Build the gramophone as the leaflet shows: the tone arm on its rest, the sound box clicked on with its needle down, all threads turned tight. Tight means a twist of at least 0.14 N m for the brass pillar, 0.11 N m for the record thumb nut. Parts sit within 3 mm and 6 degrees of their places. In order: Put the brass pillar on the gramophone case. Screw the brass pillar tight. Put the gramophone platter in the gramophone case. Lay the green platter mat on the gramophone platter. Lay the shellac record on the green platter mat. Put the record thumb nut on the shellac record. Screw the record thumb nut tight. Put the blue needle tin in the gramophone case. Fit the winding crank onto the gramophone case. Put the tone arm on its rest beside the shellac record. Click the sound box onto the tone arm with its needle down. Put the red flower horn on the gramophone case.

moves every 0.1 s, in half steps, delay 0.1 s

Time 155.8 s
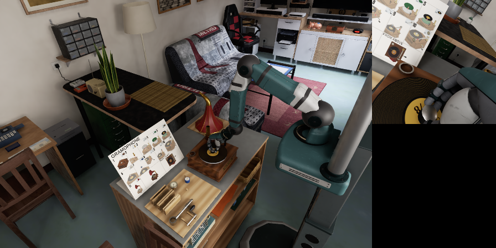C537 R520743501480597485441500581019t509529623i524562625m507563625e557605482

R510504503481542538500
R510506501483538540500
R508506501487532535500t504512497i499494498m499492497
R508508501492520527500t492500499i500501500m500499500
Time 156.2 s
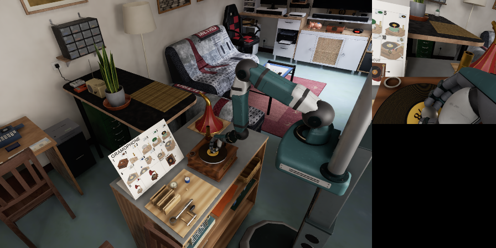C537 R521743501451585484468500595018t519529624i524561625m507565625e556612485

R510508499495512514500t491490502i501507502m500502500
Rt491488501i501509501m500505500
Rt489484501i500513500m500510499
Rt491486501i500510500m500509500
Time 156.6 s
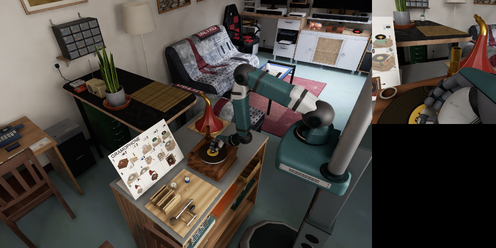C537 R521743501438577486478501598022t520529623i524564625m507567626e555616486

Rt498493501m500505500
Rt502499501
Rt503502500
R498498500502496496500t503501500i500502500m499501500
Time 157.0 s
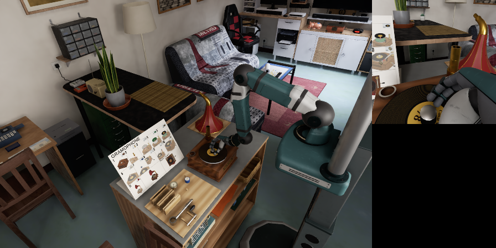C537 R521744501439578486478500598042t513517624i524574625m507575625e555617487

R496494500505490488500
R492488501510478473500m500501500
R490486501515464459500
R490486501522450450500
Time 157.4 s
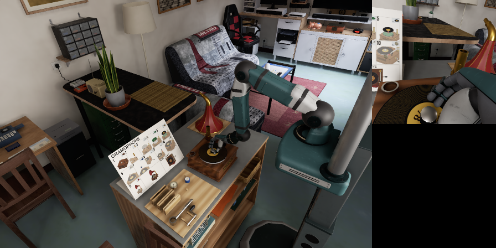C537 R521742501451586484467499595043t515518624i524576625m506576625e556613485

R490490499528438450500
R490492497532432453500
R492494495537430461500
R493496493539428467500
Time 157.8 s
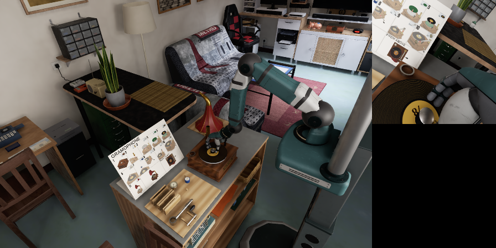C537 R520741501490599491430499571043t515518624i524576625m507576625e558603481

R495500490544428472500
R497504490546428478500
R499506488551430484500
R501508488553434490500
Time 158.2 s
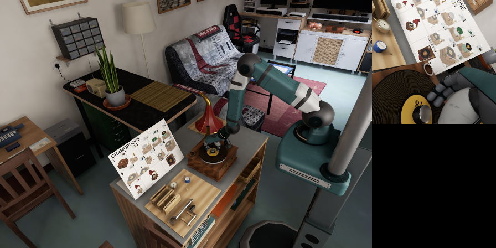C537 R520741501506597523403500526043t515518624i524576625m507576625e557602478

R505512490558440495500
R505514492550454502500t500505500i500496500m500495500
R503512494536470503500
R502510496522484502500t500505500i500496500m500495500
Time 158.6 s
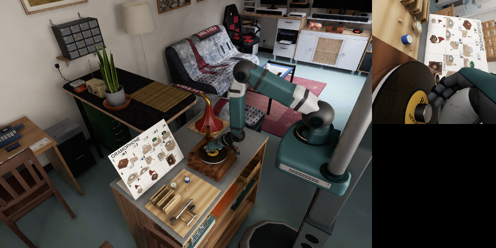C537 R520743500493582557401500488038t515520624i524574625m507573625e552608477

R500504500510494501500t500504500i500496500m500495500
R500502500t500504500i500496500m500495500
R500500500500500500500i500496500m500495500
Rt500504500i500496500m500495500
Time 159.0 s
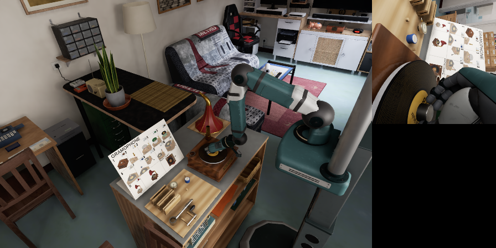C537 R520744500489577562402500483028t515525624i524569625m507567625e550612477

Rt500499500i500496500m500495500
Ri500496500m500495500
Ri500495500m499500500
Ri500495500m500501499
Rt500505499i499498499m500497498
Rt501516496i499494498m500491497
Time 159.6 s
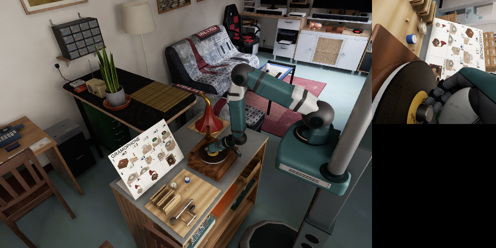C537 R520743500489577562402500483025t515524624i524563626m506564625e550612477

R502502502496502500500t502524493i498490496m499487496
R502500502490508499500t502519495i499491497m499490497
R500498504480516498500
R499498506470526496500t503520494i498490497m500490496
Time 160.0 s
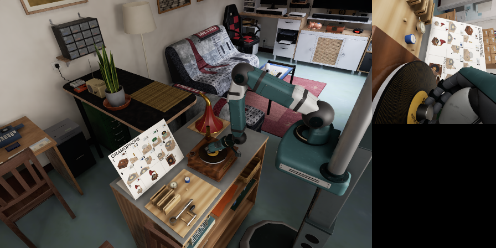C537 R520743500492580559401500486020t515527624i524563625m506561625e551611477

R499498508462534497500t503523492i498489496m500489495
R499498508458540499500t504524492i498488496m500488495
R499496508460544503500
R501498508462546507500t507523492m499487494
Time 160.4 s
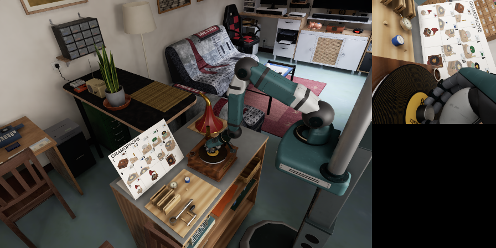C537 R520743500504594535401500512019t511528624i525562625m506561625e554606477

R501498508465548509500
R501498508465550511500t510523492
R503498508469550515500
R505500508471550518500
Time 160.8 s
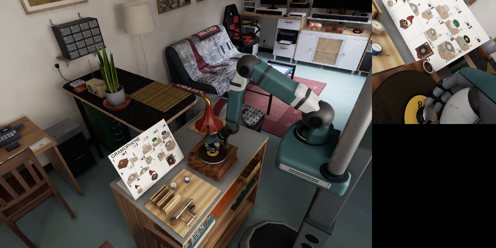C537 R520743500504600508410500544018t509528623i525561624m506562625e556603479

R507500507472550520500t513524492
R506500505474550522500
R506502503474550524500
R506502503476548528500t516523492i497490496m500487494
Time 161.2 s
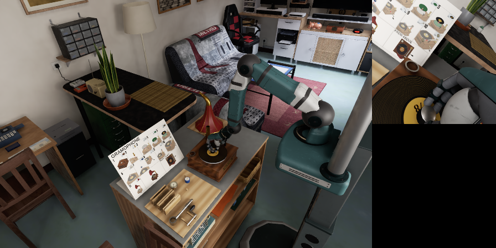C537 R520743501489599490432500573017t508529623i525561625m506561625e557604481

R508504503479546532500
R508506501481546536500t519522493i497489496m499486494
R506508500483542538500
R506508500483538540500t520521493m499485493
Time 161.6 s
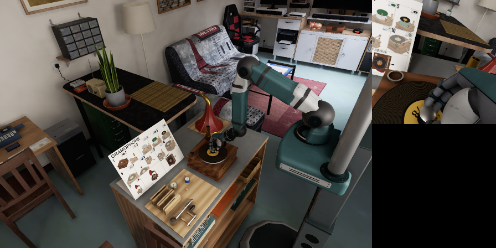C537 R521743501462591483459500591016t507531622i524561625m506562625e557608484

R504508500487532535500t510511498i499495499m500492497
R502510500492520527500t493501499i501502501m501499500
R504510500495510514500t487493501i501507501m501502500
R502508500499504506500t487492501i501508501m501504500
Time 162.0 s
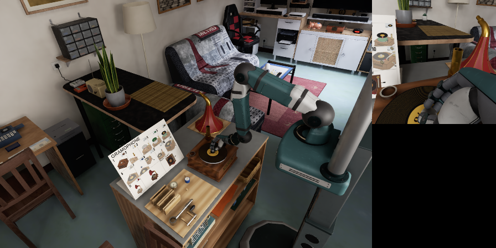C537 R521743501440578486477500597013t520533622i524559624m506564626e555615486

Rt489485500i500512500m500511499
Rt489483501i500510501m500512499
Rt491483501m500507500
Rt501496501i500503500
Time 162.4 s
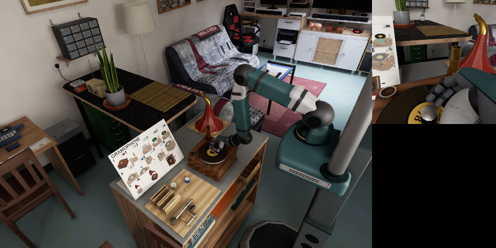C537 R521744501438578486478500598039t510519623i524572625m506575625e555617487

Rt505502501
R500494500
R500484500i499501500m500499500
R496476496500498498500
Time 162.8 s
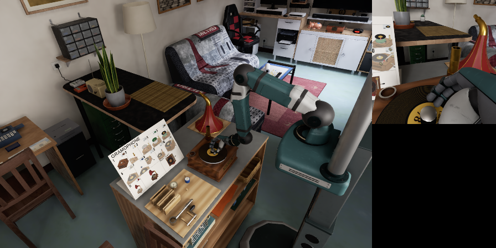C537 R521743501438578486478500598041t514518624i524573625m506575625e555617487

R487472491502492496500t501501500
R466478479507482489500t501500500i500501500m500501500
R443494463513468483500
R421508446518454476500t500499500i500502500
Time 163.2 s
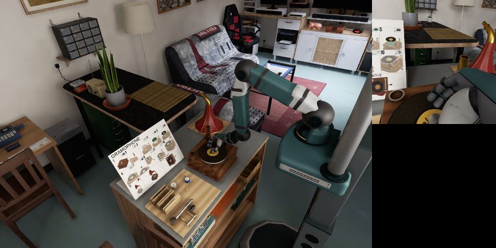C537 R517738498444581483469498595041t515519624i523574625m506575625e555611483

R404516432524444472500t500499500m500501500
R396516426526438472500t500498500m500501500
R393516425526438472500m500501500
R404522430526442476500i500501500m500502500
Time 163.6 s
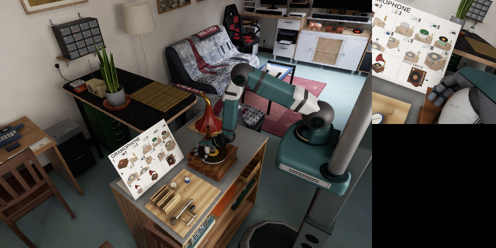C537 R498742485469593481434493575043t515518624i523576625m507576625e549609472

R419534438524448478500m500501500
R436556449524452480500t500498500i500502500m500501500
R451580460524452480500m500501500
R465584471521460482500
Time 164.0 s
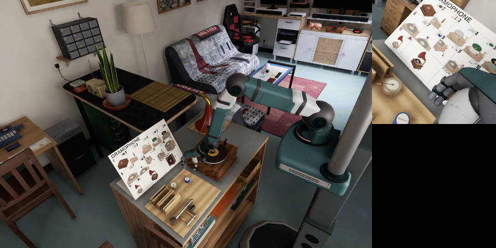C537 R483752474491599491410496543046t515516624i524577625m507577625e542615462

R478564480515472487500
R489538489509484493500
hold
R500504498
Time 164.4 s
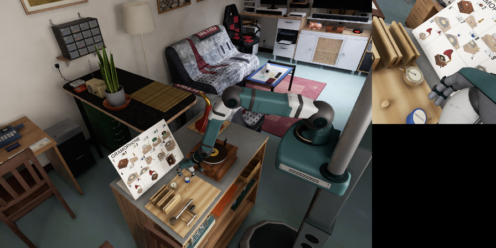C537 R479763471500600500403500526048t515515624i524578625m507578625e538628459

R500500498500500500500
hold
R500500500
R502504500
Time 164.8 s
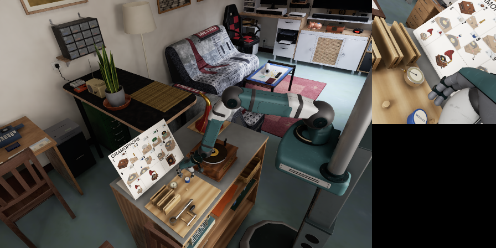C537 R479763470500600500403500526048t515515624i524578625m507578625e538628459

R502510500
R500520500
R500530500
R500532500
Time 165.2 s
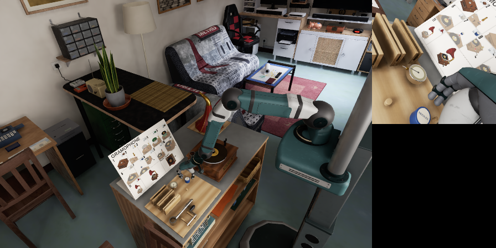C537 R479767470500600500403501526048t515515624i524578625m507578625e538631459

R502526500
R500514500
hold
hold
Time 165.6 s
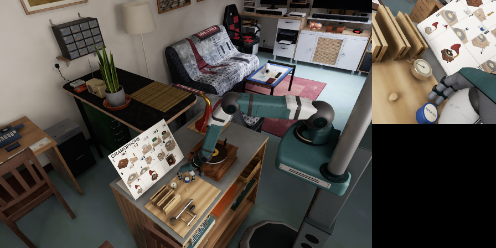C537 R479771470500600500403501526048t515515624i524578625m507578625e537636459

Rt500505500i500496500m500495500
hold
Rt500505500i500496500m500495500
Rt500504500i500496500m500495500
Rt500504500i500496500m500495500
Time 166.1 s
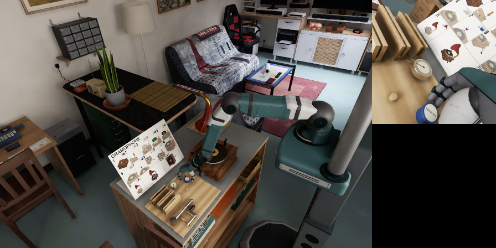C537 R479771470500600500403500526039t515520624i523574625m507573625e537636459

Rt500504500i500496500m500495500
Rt500504500i500496500m500495500
Rt500504500i500496500m500495500
Rt500499500i500496501m500499500
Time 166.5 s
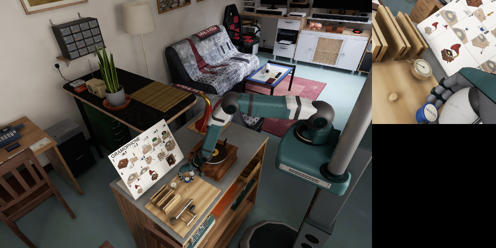C537 R479771470500600500403500526030t515524624i523569625m507567626e537636459

Rt500499500i500496500
Ri500495500
Rt500504499i500499499m500498499
Rt501509498i500498499m500496498
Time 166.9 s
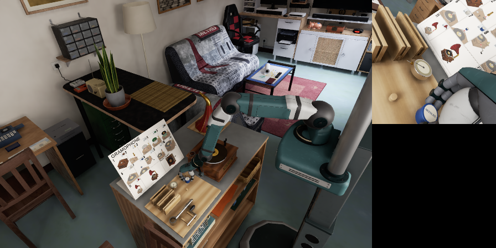C537 R479771470500600500403500526029t515523625i524565626m507567626e537636459

Rm500496499
Ri500497500
Ri499496499m500496499
hold
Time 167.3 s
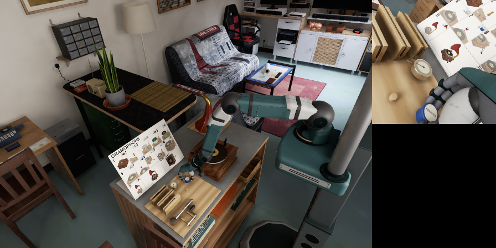C537 R479771470500600500403500526026t515525624i524566625m507566625e537636459

hold
R500486502
R500472502
R503460508500502500500
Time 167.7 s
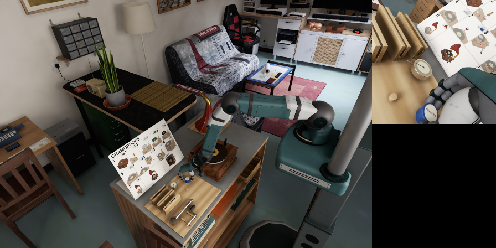C537 R479770470500600500403500526026t515525624i524565625m507566625e537635459

R505452518500504500500
R509438531500506500500
R514424543500508500500
R516414551500510500500t501508499
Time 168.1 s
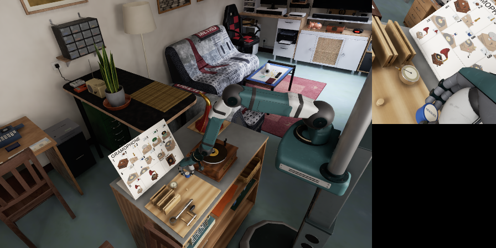C537 R480760474500600500404500528026t515525624i524565625m507566625e539625461

R516412553500510500500
R517426557500512498500t501509498m499495498
R519450563500514498500t501510498i500496499
R522482576500516500500t500509498
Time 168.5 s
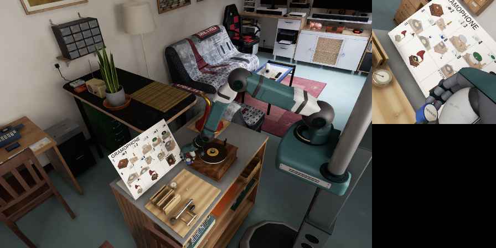C537 R483743484500600500406500535026t515525624i524565625m507566625e546610465

R525506584500516500500t500507499m500496499
R522516570500514498500
R514514549500510500500i499497500
R508506527
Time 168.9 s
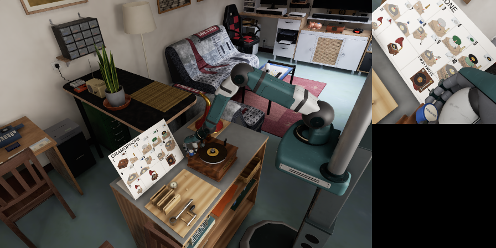C537 R488742499500600499411500545026t515525624i524565625m506566625e549610473

hold
hold
hold
R500504502
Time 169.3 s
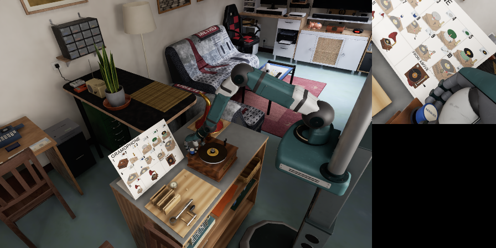C537 R489743503500600500412500547026t515525624i524565626m506566625e550611475

R500508502
R500512502
R500512502
R500512500
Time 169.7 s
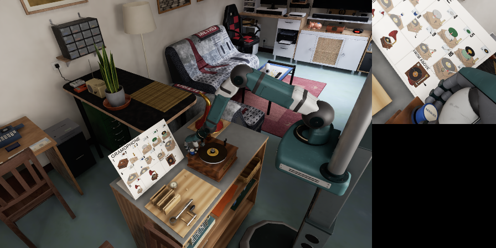C537 R489745503500600500412500547026t515525624i524565626m506566625e549612475

R500514500
R500512500
hold
R500504502
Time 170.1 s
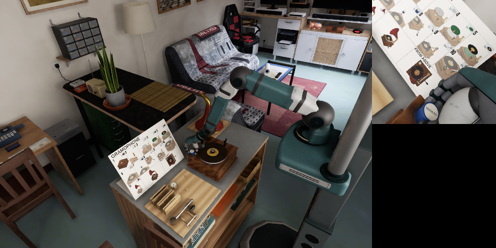C537 R489747503500600500412500547025t515525624i524566626m506565625e548614475

Ri499496499
Rt499508498
Rt499509498i499495499
Rt499510497i499495498m500495498
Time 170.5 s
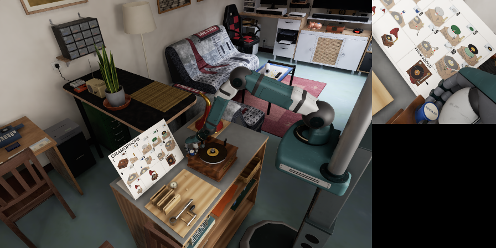C537 R489747503500600500412500547025t516525624i524566626m506565625e548615475

R500498500t499510498
R500494500
R500488500t499508498i500496499m500496499
R500484500t500507498i500497499m500497499
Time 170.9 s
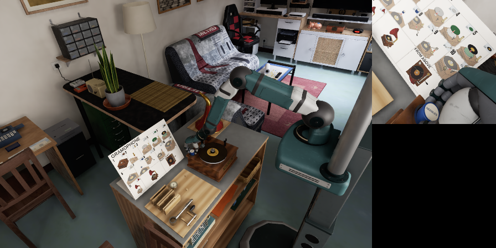C537 R489747503500600500412500547025t515525624i523565625m506565625e548614475

R500484500
R500490500t500507499
hold
hold
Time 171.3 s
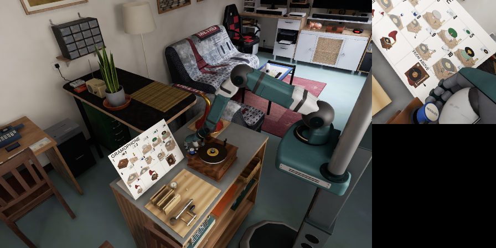C537 R489744503500600500412500547025t514525624i524565625m506565625e549612475

R500498500
hold
R500500500
R500504500
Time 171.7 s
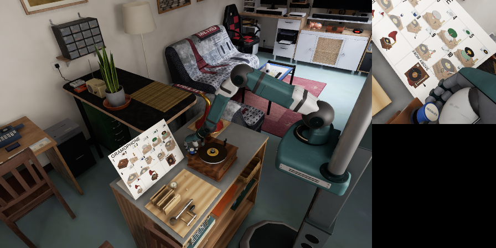C537 R489744503500600500412500547025t514525624i524565625m506565625e549612475

R500508500
R500510498
R500512498
R500514500
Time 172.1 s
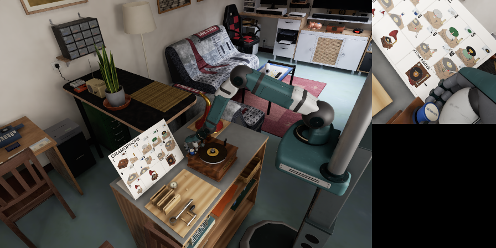C537 R488745503500600500412500547025t514525624i524565625m506565625e549613475

R500514500
R500510500
R500506500
hold
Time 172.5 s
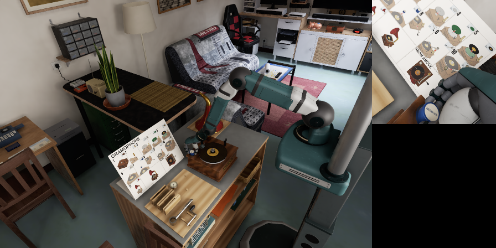C537 R488748503500600500412500547025t514524624i524565625m506565625e548615475

Rt501509498
Rt501510498i499496499
Rt502511497m500496499
Rt501508498i499497499m500497499
Rt500503500i500499500m500499500
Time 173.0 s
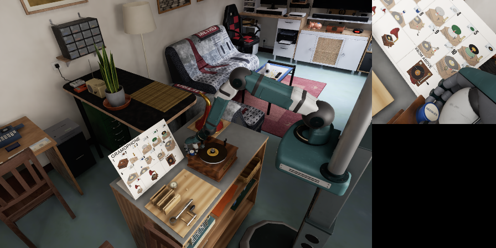C537 R488748503500600500412500547025t515525624i524565625m506565625e548615475

Rt500499500i500501500m500501500
Rt500497500i500503500m500503500
Rt500495500i500505500m500506500
Rt500495500i500507500m500510501
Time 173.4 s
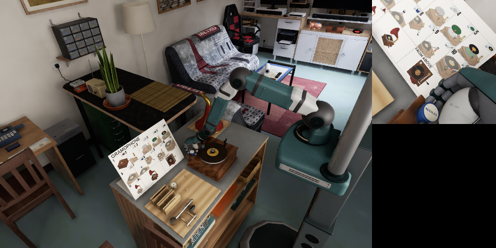C537 R488748503500600500412500547028t515522624i524566625m506565624e548615475

Rt500498500m500511501
Rm500506501
Rm500501501
Rm500498500
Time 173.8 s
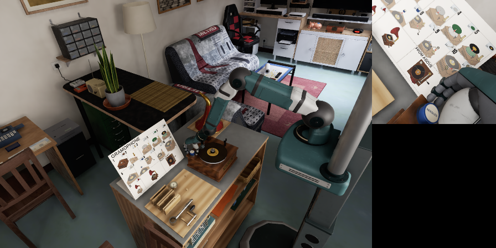C537 R488748503500600500412500547040t515519624i524573625m506576625e548615475

Rm500498500
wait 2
R500486500
R500470500
R500462500
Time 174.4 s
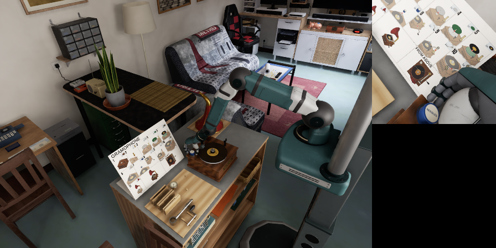C537 R488747503500600500412500547039t515519624i524573625m506574625e548615475

R502466500
R500478500
hold
hold
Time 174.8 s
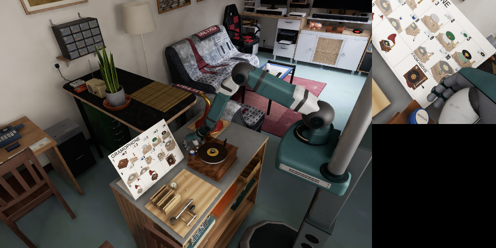C537 R489741503500600500412500547039t515519624i524573625m506574625e550609474

hold
Ri500502501
Rt500493501i498510502m499492497
Rt501482502i496519502m499478480
Rt501475500i494526499m500471460
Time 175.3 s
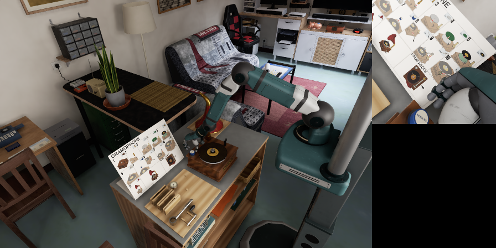C537 R488741503500600500412500547044t515516625i523580627m506569623e550609474

Rt500476497i494521497m501480456
Rt500485497i495512497
Rm501499489
Ri499502499m500500496
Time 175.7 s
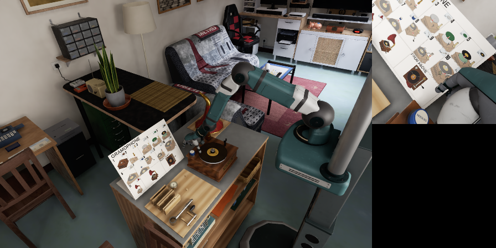C537 R488741503500600500412500547069t515489623i516604624m506543576e550609474

hold
hold
R499502492t500501500i500502499
R500502480496500500500t500503501i500499500
R501504462494502502500t500503501i500501500
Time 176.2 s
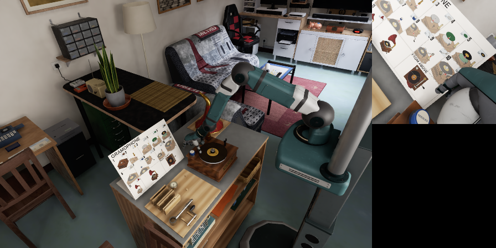C537 R488741502500600499412500547069t515488623i515602625m506543574e550609474

R499506444490504505500t500505501i500499500
R498508428489506507500t500508502i500498501
R499510418487506507500t500506501i500498500
R499510414485506507500t500504500
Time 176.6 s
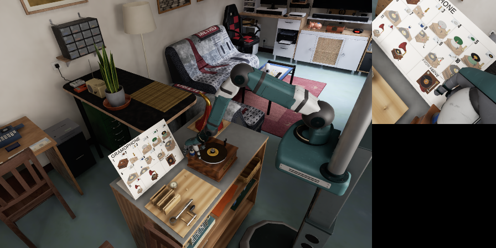C537 R488742489496600493413500550060t515495625i515597626m506543574e548609469

R499512414484506505500i500499499
R499512412484504505500t500502499i500497499
R497510412484504505500t500503500i500496500
R497510412484504505500t500504500i500495500
